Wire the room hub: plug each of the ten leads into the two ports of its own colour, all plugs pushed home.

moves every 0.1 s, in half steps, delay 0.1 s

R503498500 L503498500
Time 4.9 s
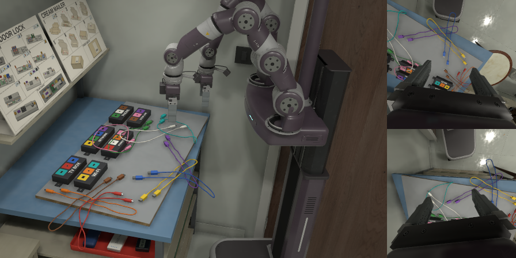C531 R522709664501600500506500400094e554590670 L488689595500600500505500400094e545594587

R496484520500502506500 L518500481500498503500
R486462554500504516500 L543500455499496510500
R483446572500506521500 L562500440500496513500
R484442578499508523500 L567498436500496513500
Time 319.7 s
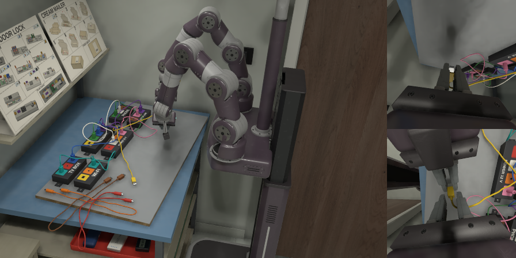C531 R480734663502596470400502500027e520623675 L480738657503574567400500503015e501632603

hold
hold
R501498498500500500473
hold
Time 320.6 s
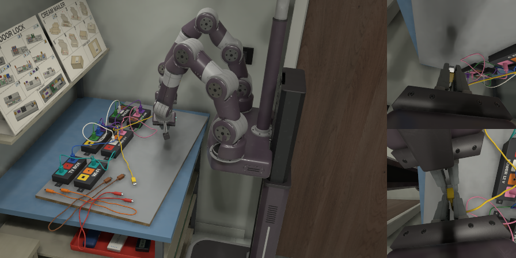C531 R481736662502596470400502500015e519623675 L480738657503574567400500503015e501632603

hold
hold
hold
L503496497
L501490483
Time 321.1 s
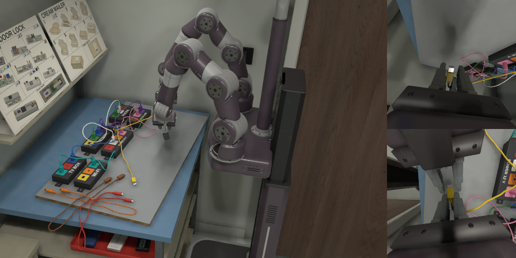C531 R481736662502595470400502500015e519623675 L480738657502574567400500503029e501632603

L500482463497498500500
L496474434493494499500
R500498497502498501500 L494470408487488500500
R488498495504494501500 L490472397482482500500
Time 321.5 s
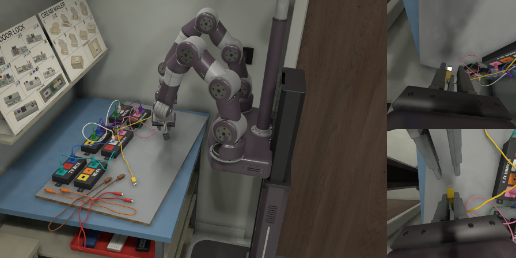C531 R481736662502595470400502500015e519623675 L479734646500576565400500500029e504628597

R472496492510488501500 L489478396474478499507
R455494488514478502500 L486484402473474498500
R440494484517472501500 L487486407474472496500
R433494483519470506500 L489486414477472493500
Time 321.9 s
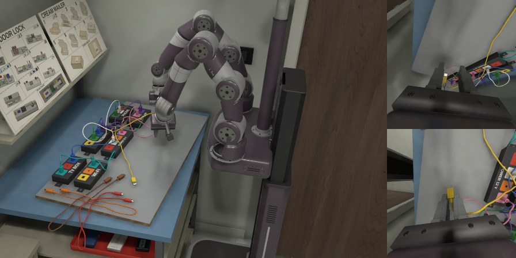C531 R473736660505598479401502487015e516625672 L477729624491586550402500482036e513619587

R432494484518470507500 L488486422480470493500
R432492484518470507500e483510486 L490488431483466496500e533490483
R433492483519470508500 L492490441487464497500
R432494481519470508500 L496490449490464497500
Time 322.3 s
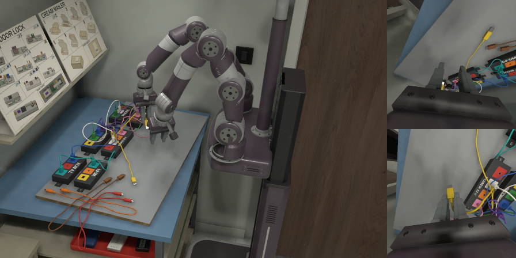C531 R457734657504600494406501465015e508630666 L474727608484592535409500459036e520615582

R431494483518470510500 L495492456493464496500
R429492484517470511500 L494494461494464498500
R428492483515470513500e485516487 L494492461494464498500e521500494
R429492482515468513500e474530475 L497492461495462496500
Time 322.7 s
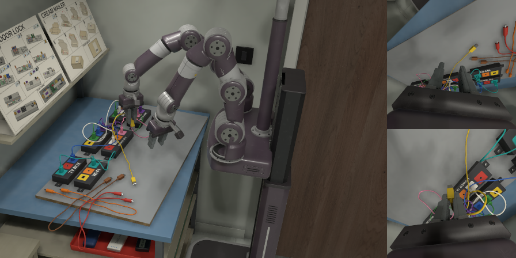C531 R441733653497600507417501444015e502637660 L473725598479594526423500436036e524614580

R430492480517468514500e475534476 L498492462495462496500
R429492482514470517500e477536478 L497492461497464497500
R428492483513470516500 L496492462497464497500
R428492483513468516500 L497494463495464496500
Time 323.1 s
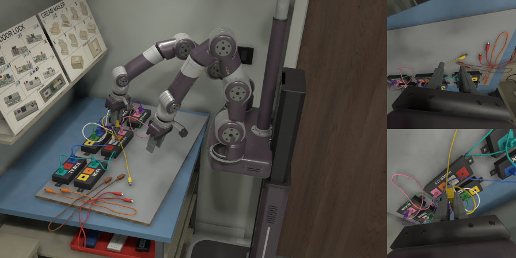C531 R425732648484597516432501426015e496644655 L471723589475595517444500417036e527613579

R427490480511468518500 L497492463497464495500
R429490479510470519500 L498492462498464496500
R427492480507470519500 L498492462498464496500
R427498480507468519500 L498492462498464496500
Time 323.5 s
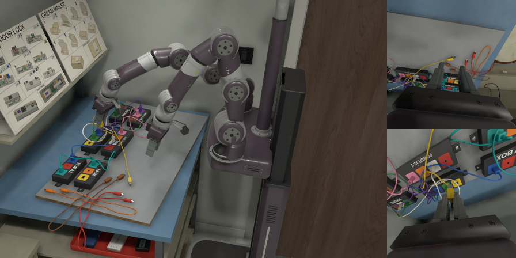C531 R409731643468593519451501413015e491653651 L470722580475596509469500405036e528612578

R431510483507470519500 L499492465498468496500
R449542496504476517500 L500494479497480497500
R473566514502484510500 L502498494498492499500
R495552530500492506500
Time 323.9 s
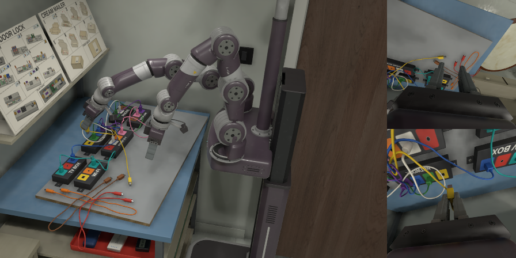C531 R396737641455588515469500405015e487665650 L470721574476597503488500401036e528612577

R509524539
R512504526e501486511 Le507508501
R507500511
hold
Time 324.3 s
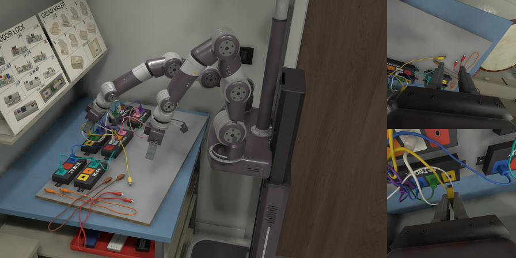C531 R396743646453587514471500404015e486664653 L470721574476597503489500401036e529612577

R502498501 L500498500
hold
hold
hold
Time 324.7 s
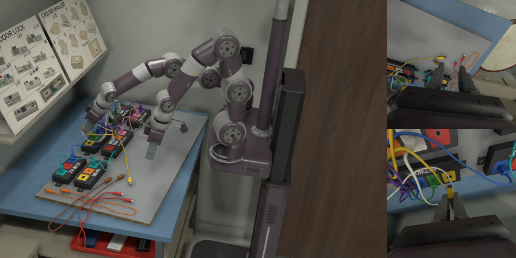C531 R396743647453587514471500404015e486664653 L470721574476597503489500401036e529613577

hold
R503496503 L503498503
hold
L503498503
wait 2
R490496505502500507490
